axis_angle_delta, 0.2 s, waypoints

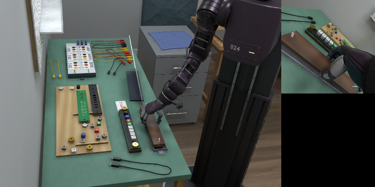R 240 -276 35, 1 0 -100, 71 -70 1, 44, tips 13 9 105, 17 66 105, 4 66 105, -11 66 102, -24 61 92. Base. Camera 1223 226 896, -73 -42 -54, -54 84 7

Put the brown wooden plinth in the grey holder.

position: 0.0 0.4 -0.7; rotation: 0.82 -0.57 -0.03 0.6; gripper: 3.0; thumb: 0.2 3.2 -0.8; index: 0.0 -1.7 -0.3; middle: 0.0 -1.0 -0.2; ring: 0.0 -0.3 0.0; little: 0.0 0.0 0.0
base: 0.0 0.0 0.0
